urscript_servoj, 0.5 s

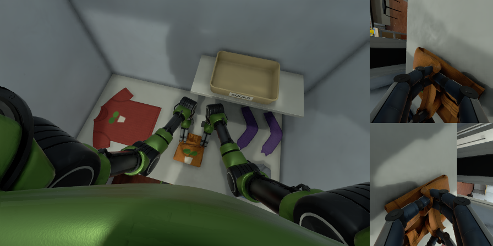R joints -22 9 70 4 -85 -150, 364 -45 56, -72 11 -68, -67 10 73, 0, tips 0 -10 144, 12 5 146, -12 3 146. L joints -20 10 69 1 -86 -159, 368 74 55, -74 1 -68, 68 2 -74, 0, tips 0 11 144, 12 -2 146, -12 -2 147. Torso joints 765. Base. Camera 91 11 967, 39 7 -92, 19 -98 0
servoj([-0.3791, 0.1623, 1.2151, 0.0634, -1.4824, -2.6187]) # right
rq_move(255) # right
set_thumb([0.000, -0.010, 0.144]) # right
set_index([0.012, 0.005, 0.146]) # right
set_middle([-0.012, 0.003, 0.146]) # right
servoj([-0.3571, 0.1731, 1.1972, 0.0260, -1.4959, -2.7791]) # left
rq_move(255) # left
set_thumb([0.000, 0.011, 0.144]) # left
set_index([0.012, -0.002, 0.146]) # left
set_middle([-0.012, -0.002, 0.147]) # left
set_torso([0.765])
set_base([0.000, 0.000, 0.0000])

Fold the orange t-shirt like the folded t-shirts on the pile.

servoj([-0.3580, 0.2456, 1.0504, 0.0981, -1.4837, -2.6473]) # right
set_thumb([0.000, 0.017, 0.128]) # right
set_index([0.012, -0.016, 0.135]) # right
set_middle([-0.012, -0.017, 0.134]) # right
servoj([-0.3413, 0.2591, 1.0288, 0.0502, -1.4977, -2.8008]) # left
set_thumb([0.000, -0.015, 0.129]) # left
set_index([0.012, 0.019, 0.133]) # left
set_middle([-0.012, 0.022, 0.133]) # left
